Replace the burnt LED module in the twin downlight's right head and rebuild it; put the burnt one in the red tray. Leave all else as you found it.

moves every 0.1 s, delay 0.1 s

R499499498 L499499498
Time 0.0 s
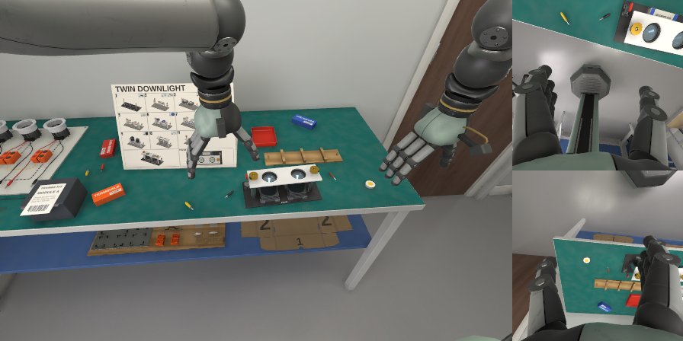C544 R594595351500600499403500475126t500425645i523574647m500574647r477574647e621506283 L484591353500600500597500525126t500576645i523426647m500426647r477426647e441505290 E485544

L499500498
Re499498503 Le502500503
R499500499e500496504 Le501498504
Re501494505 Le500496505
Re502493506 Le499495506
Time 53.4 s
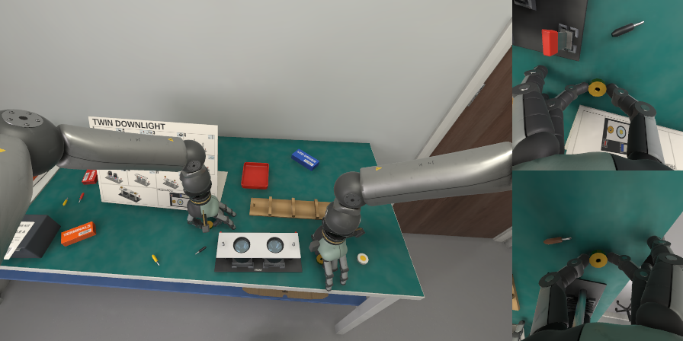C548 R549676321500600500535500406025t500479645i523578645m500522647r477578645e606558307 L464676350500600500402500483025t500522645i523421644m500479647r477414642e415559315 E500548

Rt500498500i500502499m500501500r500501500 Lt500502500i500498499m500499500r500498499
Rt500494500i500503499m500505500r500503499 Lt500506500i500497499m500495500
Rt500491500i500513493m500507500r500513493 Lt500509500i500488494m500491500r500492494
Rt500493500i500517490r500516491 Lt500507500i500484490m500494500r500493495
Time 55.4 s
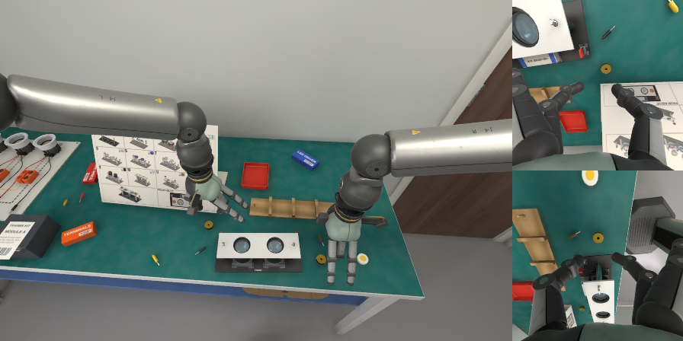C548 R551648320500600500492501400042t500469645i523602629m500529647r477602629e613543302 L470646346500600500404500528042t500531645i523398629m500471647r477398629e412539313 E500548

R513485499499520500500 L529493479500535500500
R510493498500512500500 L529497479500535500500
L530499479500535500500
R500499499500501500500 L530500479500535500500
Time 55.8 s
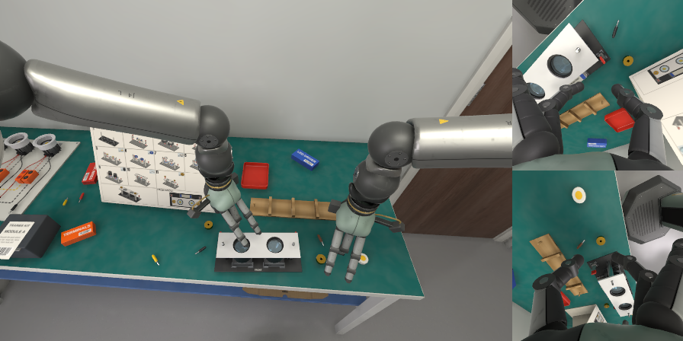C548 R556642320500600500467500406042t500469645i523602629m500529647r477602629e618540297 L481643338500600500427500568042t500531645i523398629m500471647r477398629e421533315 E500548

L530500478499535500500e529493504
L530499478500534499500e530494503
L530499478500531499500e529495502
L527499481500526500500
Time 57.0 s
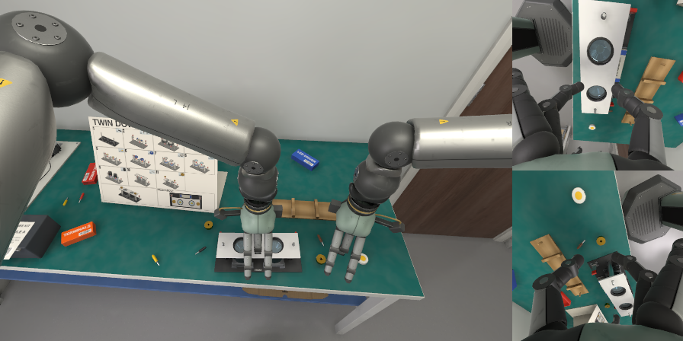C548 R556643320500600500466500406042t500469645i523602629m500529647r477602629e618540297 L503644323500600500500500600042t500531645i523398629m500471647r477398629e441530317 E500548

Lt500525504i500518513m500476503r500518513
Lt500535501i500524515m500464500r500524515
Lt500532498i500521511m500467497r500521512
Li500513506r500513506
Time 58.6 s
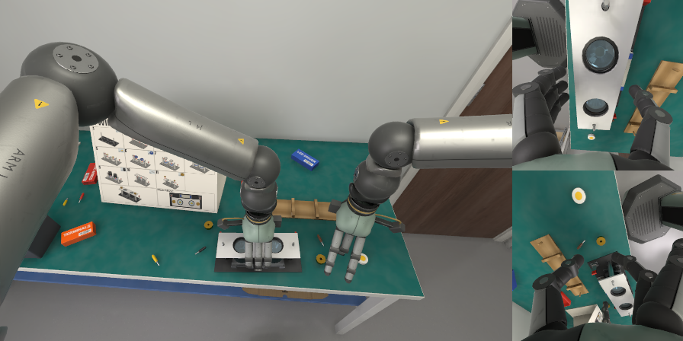C548 R556643320500600500466500406042t500469645i523602629m500529647r477602629e618540297 L504655323500600500500500600095t500559646i523446647m500446647r477446647e444538319 E500548

L499511499t500492499i500503500m500503500r500503500
L499507499t500502500i500502500r500502500
Lt500499500i500504500m500505500r500504500
Li500501500m500501500r500501500
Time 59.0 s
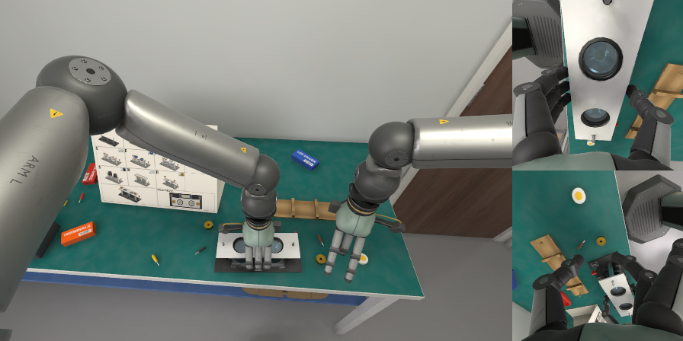C548 R556643320500600500466500406042t500469645i523602629m500529647r477602629e618540297 L504661323500600501500499600084t500553645i523452646m500451647r477452646e445542319 E500548

Lt500495500i500501500m500502500r500501500
Lt500493500i500504500m500504500r500504500
Li500505500m500505500r500505500
Lt500495500i500506500m500505500r500505500
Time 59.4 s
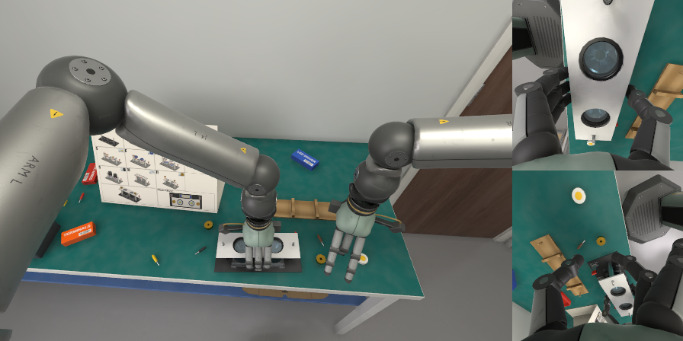C548 R556643320500600500466500406042t500469645i523602629m500529647r477602629e618540297 L504661323500600501500499600079t500551645i523454646m500454647r477454646e445542319 E500548

Lt500496500i500505500m500505500r500505500
Li500505500m500505500r500505500
Lt500497500i500505500m500505500r500505500
Lt500496500i500505500m500505500r500505500
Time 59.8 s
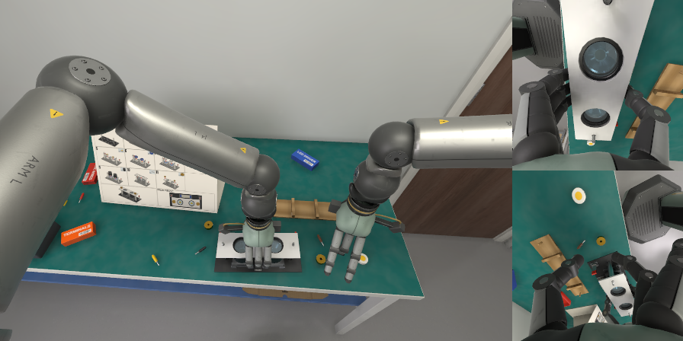C548 R556643320500600500466500406042t500469645i523602629m500529647r477602629e618540297 L504661323500600501500499600067t500546645i523462646m500461647r477461646e445542319 E500548

Lt500496500i500505500m500505500r500505500
Lt500495500i500505500m500505500r500505500
Lt500495500i500505500m500505500r500505500
Lt500495500i500505500m500505500r500505500
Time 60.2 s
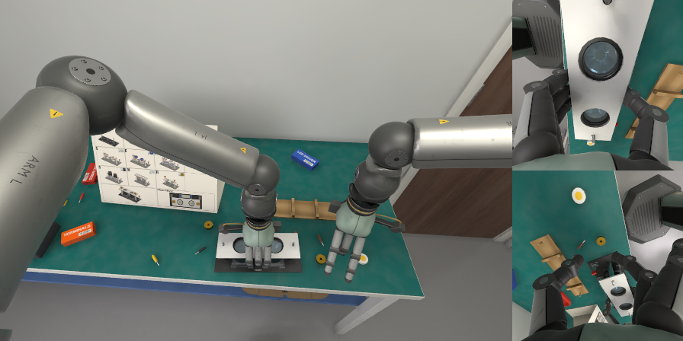C548 R556643320500600500466500406042t500469645i523602629m500529647r477602629e618540297 L504661323500600501500499600057t500541645i523467646m500467647r477467646e445542319 E500548

Lt500500499i500505500m500505500r500505500
Lt500501500i500499500m500505500r500500501
Lt500496500i500501500m500501500r500501500
Lt500490499i500502499m500501499r500503499
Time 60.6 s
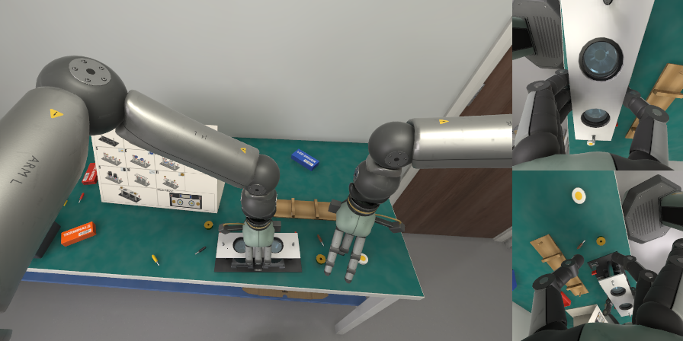C548 R556643320500600500466500406042t500469645i523602629m500529647r477602629e618540297 L504661323500600501500499600052t500541645i523470646m500471647r477470647e445542319 E500548

Lt500486498i500505499m500503499r500505499
Lt500488498i500505499m500505499
Li500506499m500506499r500506499
hold
Lm500506499
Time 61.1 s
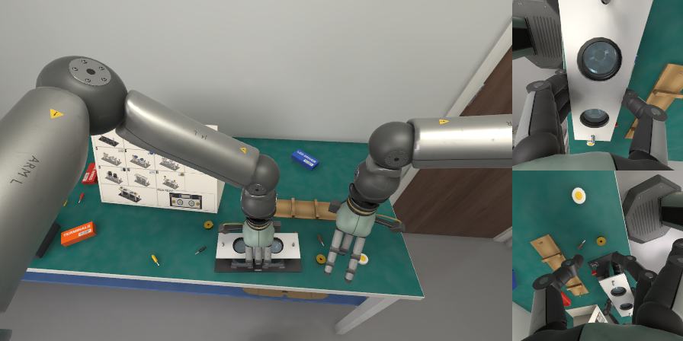C548 R556643320500600500466500406042t500469645i523602629m500529647r477602629e618540297 L504661323500600500500500600048t500537644i523471646m500471646r477471646e445542319 E500548

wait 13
L499494499
L499489499e499491499
R499499499 L499486499e498489499
L499485499e497490499
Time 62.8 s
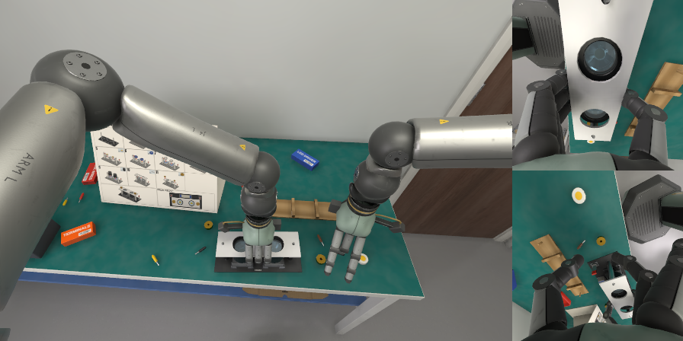C548 R556642320500600500466500406042t500469645i523602629m500529647r477602629e618540297 L504658323500600501500499600048t500537644i523471646m500471646r477471646e445540319 E500548

L497481499e495487498
R498500499t500498500m500501500 L493480500e492484497
R491499500500502500500t500495500m500505500 L483480501e482485497
R482500500500505500500t500492500m500508500 L472483501e472488497
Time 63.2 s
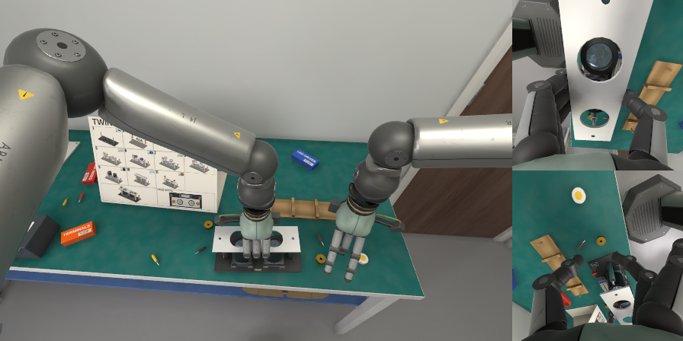C548 R555642320500600500466500406043t500469645i523602629m500530647r477602629e618540297 L502650323500600501500499600048t500537644i523471646m500471646r477471646e443534318 E500548

R469501501500510499500t500489500m500511500 L460487502e463489495
R458502502500514499500 L451491503e458490492
R449502502500517500500 L447493504e455490489
R446503502501520500500 L447494503
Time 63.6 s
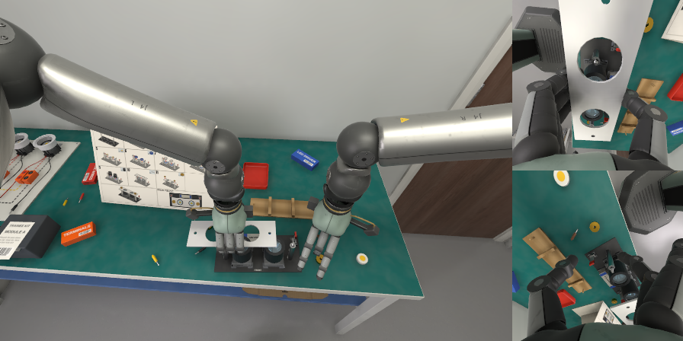C548 R541644321501600499451500413063t500459645i523602629m500540647r477602629e608541305 L484646325500600501500499600048t500537644i523471646m500471646r477471646e428529316 E500548

R448503502501519500500 L448495502499500500500e449504484
R453503501500517501500 L448495502e448509481
R462504501500513501500 L447495503e449512478
R473504500500508500500 L449494504e454510476
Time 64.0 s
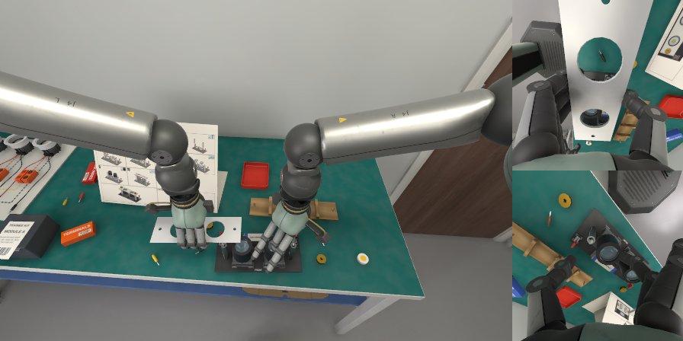C548 R520645322500600500429500429066t500457645i523602629m500541647r477602629e589544315 L462644326501600500500500600048t500537644i523471646m500471646r477471646e406529308 E500548

R487507500500504500500 L449495503e456512473
R497510499 L449494503e460511471
R502507499 L451494503e463513470
L453494504e468513471
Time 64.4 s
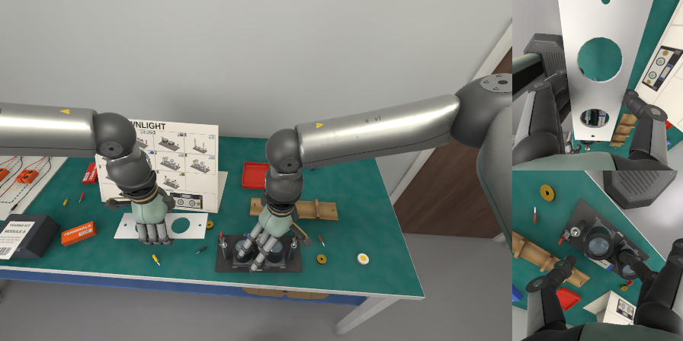C548 R515649323501600499426500433066t500457645i523602629m500541647r477602629e582547317 L440642329501600500500500600048t500537644i523471646m500471646r477471646e386534296 E500548

L459496503e478507477
L467496501
L477496501
L485497501
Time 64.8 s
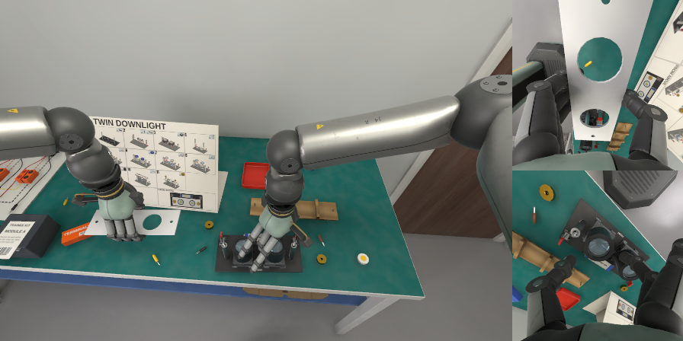C548 R515649323501600499426500433066t500457645i523602629m500541647r477602629e582547317 L424641330500600500500500600048t500537644i523471646m500471646r477471646e375537285 E500548

L493498500
hold
hold
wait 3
L502499499
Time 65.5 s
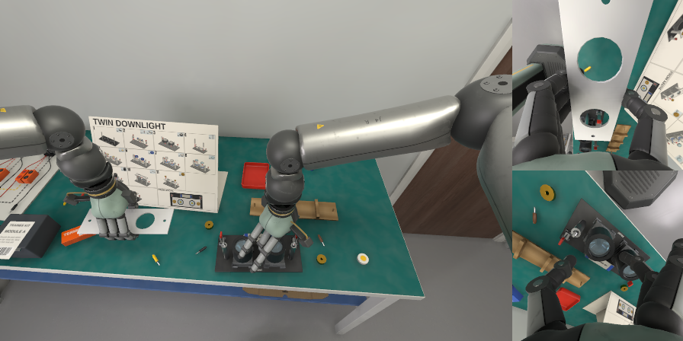C548 R515649323501600499426500433066t500457645i523602629m500541647r477602629e582547317 L419640331500600500500500600048t500537644i523471646m500471646r477471646e373537282 E500548

R502499499
L502498499
hold
hold
R500506498
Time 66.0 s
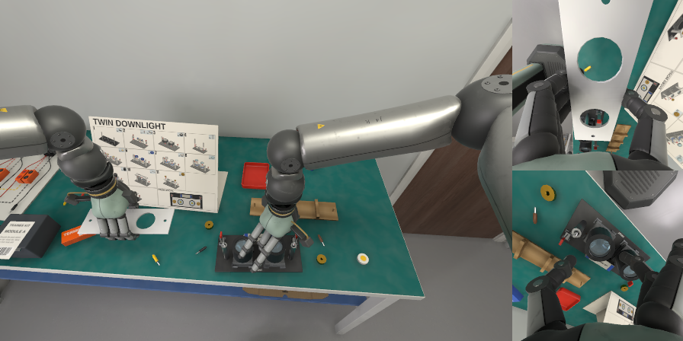C548 R516649323501600499426500433066t500457645i523602629m500541647r477602629e582547317 L420640331500600500500500600048t500537644i523471646m500471646r477471646e373537282 E500548

R499514497
R500519497 L501499499
R501519498
R501516499
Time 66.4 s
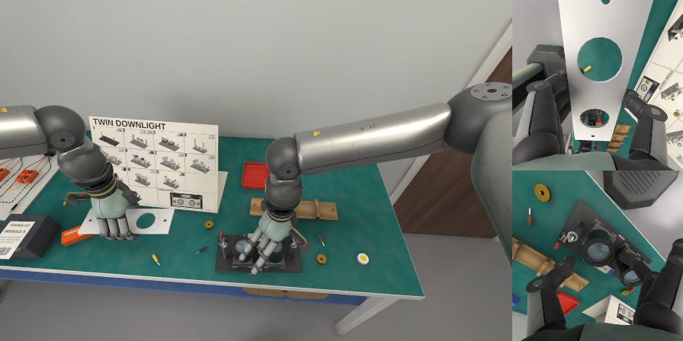C548 R515654322501600499426500433066t500457645i523602629m500541647r477602629e581551318 L420640331500600500500500600048t500537644i523471646m500471646r477471646e373537282 E500548

R501511498
R501505499
hold
hold
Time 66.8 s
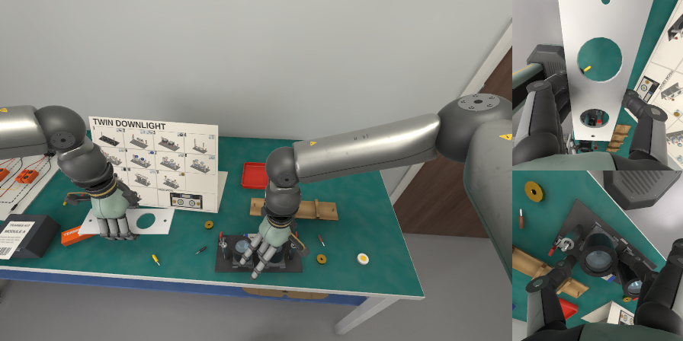C548 R515659322501600499426500433066t500457645i523602629m500541647r477602629e580554318 L420640331500600500500500600048t500537644i523471646m500471646r477471646e373537282 E500548

Rt500502500m500498500
Rt500505500m500495500
hold
Rt500505500m500495500
Rt500505500m500495500
Rt500505500m500500499
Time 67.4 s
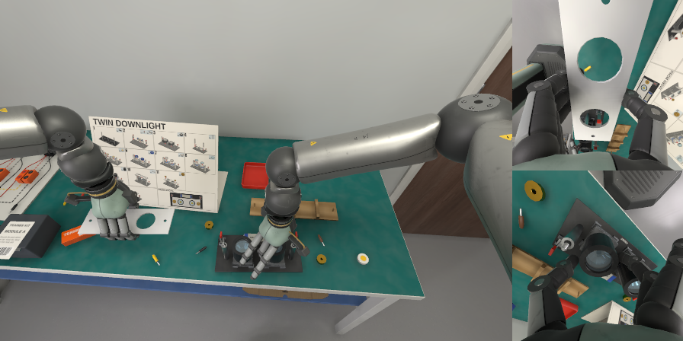C548 R515659322500600499426500433057t500462645i523602629m500537647r477602629e581554318 L420640331500600500500500600048t500537644i523471646m500471646r477471646e373537282 E500548

Rt500505500m500501500
R501500499t500501500m500497500
Rt500505499i500497502m500489499r500497502
Rt500509498i500494505m500483497r500494505
Rt500511497i500494505m500482496r500494505
Rt500512497i500494505m500482496r500494505
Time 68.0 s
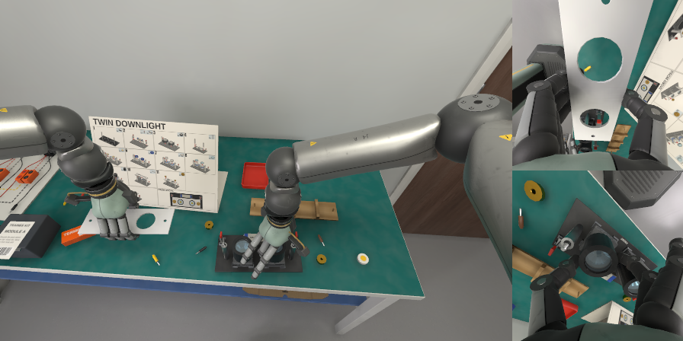C548 R515659322500600499426500433051t500466645i523599632m500535647r477599632e580554318 L420640331500600500500500600048t500537644i523471646m500471646r477471646e373537282 E500548

Ri500494505r500494505
Ri500493505r500493505
Ri500493504r500493504
Ri500494504r500495503
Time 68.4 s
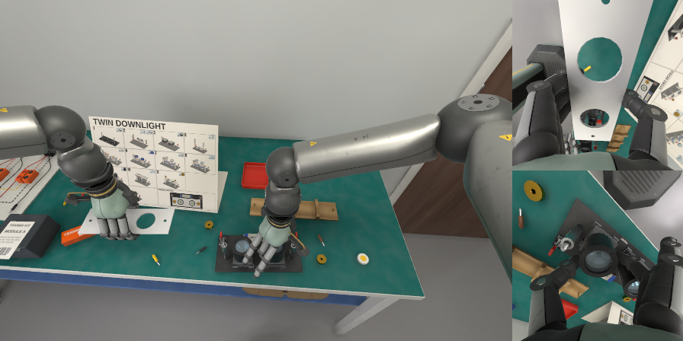C548 R515659322500600499426500433051t500466645i523591638m500535646r477591639e580555318 L420640331500600500500500600048t500537644i523471646m500471646r477471646e373537282 E500548

Ri500493504r500494503
R501499499501496500500i500493504r500493504
R501499499501479500500i500496502e496492501
R501499499500459500500i500497501r500495503
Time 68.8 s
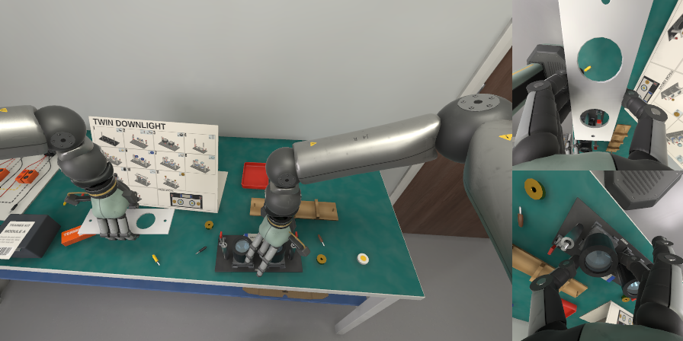C548 R515660322500600500430500429051t500466645i523583643m500535646r477583643e580554318 L420640331500600500500500600048t500537644i523471646m500471646r477471646e373537282 E500548

R501499499500450500500
R501499499500448500500t500511498i500497501
R501499499500447500500e491487501
R501499499500448500500
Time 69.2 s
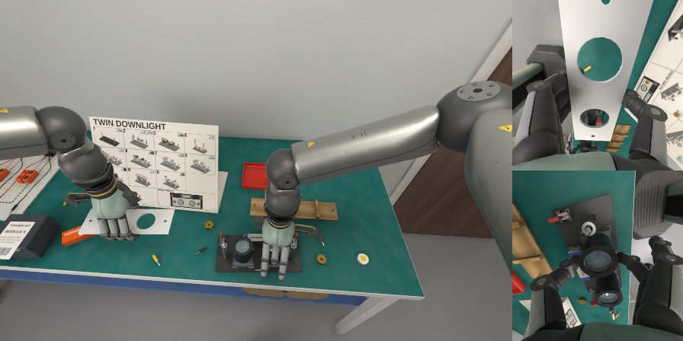C548 R515660322500600500485500401051t500466645i523580644m500535646r477580645e578550318 L420641331500600500500500600048t500537644i523471646m500471646r477471646e373538282 E500548

R501498499500449500500
R501499499500449500500
R501499499500448500500e489485501
R502499499500451500500t500509499i500499501m500486498
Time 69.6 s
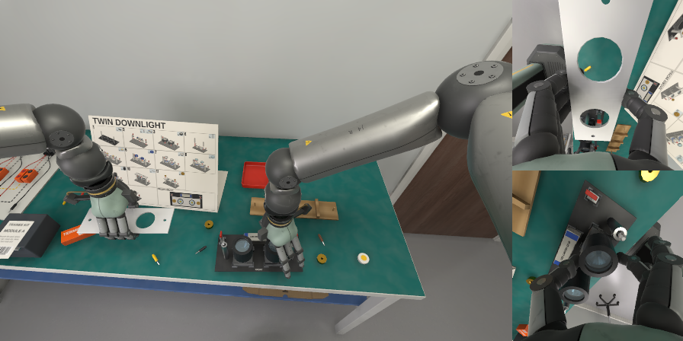C548 R515659322500600500566499425051t500466645i523579644m500535646r477579645e575544318 L420639331500600500500500600048t500537644i523471646m500471646r477471646e373537282 E500548

R502499499500470500500t500503500i500499500m500496500
Rt500499500i500500499m500501500
Ri500501500
R501499499501505500500i500501500m500501500
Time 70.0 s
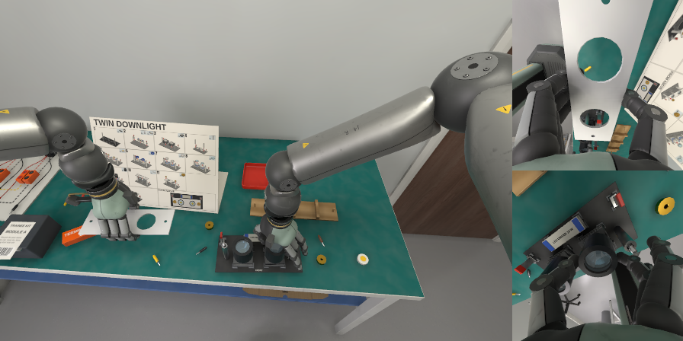C548 R515660322500600499588499453054t500464645i523578644m500536647r477579645e573541319 L420641331500600500500500600048t500537644i523471646m500471646r477471646e373538283 E500548

R501499499501522500500t500500499m500501500
R501500499500540500500t500498500m500503500
R501500499500550501500t500493500i500508496m500505500r500508496
R501499499500551500500t500493500i500514492m500503500r500513492e508511500
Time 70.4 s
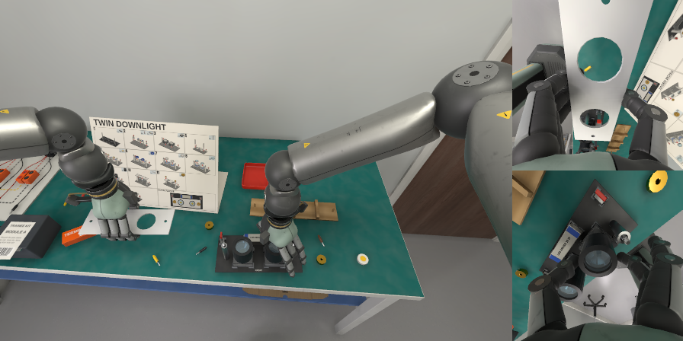C548 R515660322501600500562500422057t500462645i523579644m500538647r477580645e574543319 L420641331500600500500500600048t500537644i523471646m500471646r477471646e373538283 E500548

R501499499500551500500t500496500i500515491m500502500r500512493
R500499499500551500500i500513491r500510493
R501500498500551500500i500510492r500509493
R502500499500551500500i500507494r500508493e506512499
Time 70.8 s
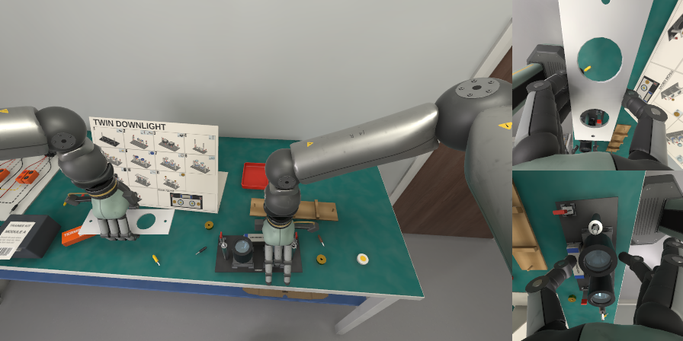C548 R515660322500600500491500400065t500458645i523596634m500540647r477594636e578549318 L420641331500600500500500600048t500537644i523471646m500471646r477471646e373538282 E500548

R502500499501550500500r500509492
R501499499501547500500t500502500i500503498m500498500r500507494
R501499499500530500500t500505500m500495500
R501499499500512500500
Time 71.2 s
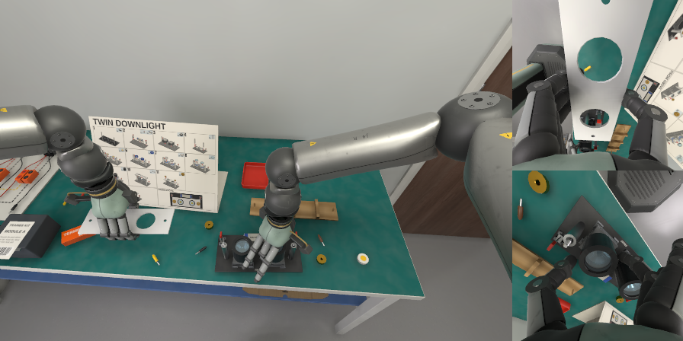C548 R515659322500600500429500430063t500458645i523603629m500540647r477599632e580554318 L420640331500600500500500600048t500537644i523471646m500471646r477471646e373537282 E500548

Rt500505500m500495500
Rt500505500m500499500
Rt500505500
R501500499500496500500t500505500m500501500
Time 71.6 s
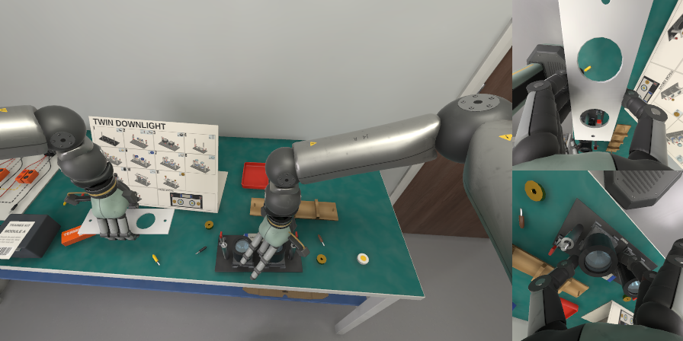C548 R515659322501600500426501433055t500464645i523603629m500537647r477601631e580554318 L420640331500600500500500600048t500537644i523471646m500471646r477471646e373537282 E500548

R501500499500479500500t500503500i500499501m500493499r500501499e496493501
R500499499500460500500t500506499i500496503m500486498r500499501
R500499499500450500500t500509498i500493506m500481496r500495504
R501499499500448500500t500510498i500494505r500493506
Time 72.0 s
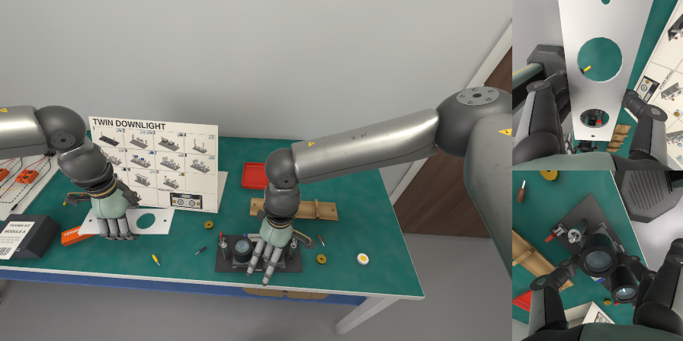C548 R515659322501600500458500409051t500465645i523600631m500535647r477600632e579552318 L420640331500600500500500600048t500537644i523471646m500471646r477471646e373537282 E500548

R501498499500448500500t500512497i500494505m500482496r500493505e494486501
R501498499500449500500i500494505r500493505
R501499499500449500500i500493505r500494504
R501498499500448500500t500511498r500493504e492486500
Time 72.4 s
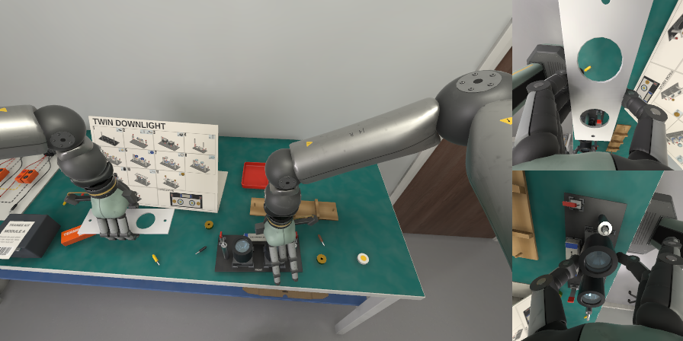C548 R515659322500600500533500405050t500466645i523593637m500534646r477591638e577546318 L420640331500600500500500600048t500537644i523471646m500471646r477471646e373537282 E500548

R501498499500448500500
R501498499500452500500t500509499m500486498r500497502
R501498499500470500500t500503500m500495500r500502499
R501499499t500500499i500503498m500501500r500504498
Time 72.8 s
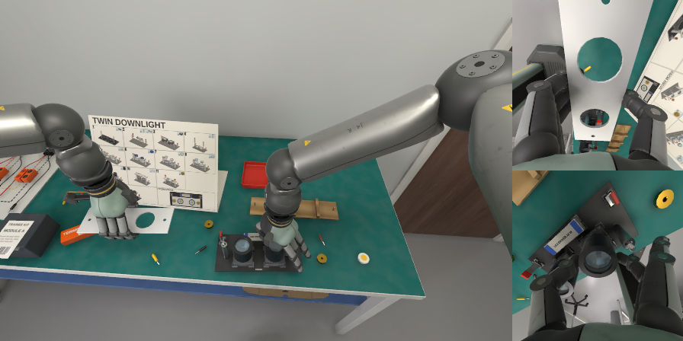C548 R515658322500600500586500450051t500465645i523586642m500534647r477586642e574540318 L420639331500600500500500600048t500537644i523471646m500471646r477471646e373537282 E500548

Rt500499500
R501499499500505500500
R501499499500522500500t500499500m500501500
R501499499500540500500t500497500m500503500e505509501
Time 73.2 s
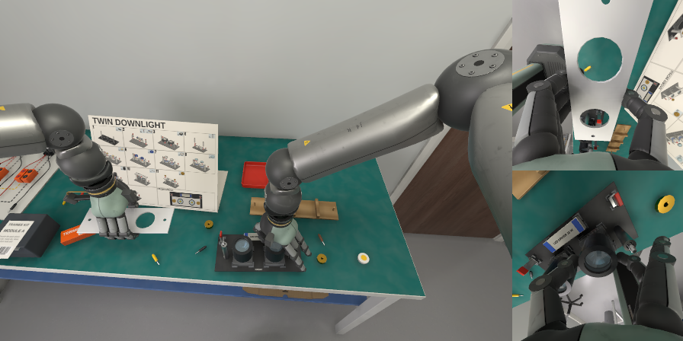C548 R515658322500600500585500447054t500464645i523587642m500536647r477590640e573540318 L420639331500600500500500600048t500537644i523471646m500471646r477471646e373537282 E500548

R501499499500550500500t500494500i500507495m500506500r500504497
R502500499500552500500i500509494r500507494
R502501498500551500500i500513490m500502500r500508494e508513500
R501499499500551500500i500509493r500509493
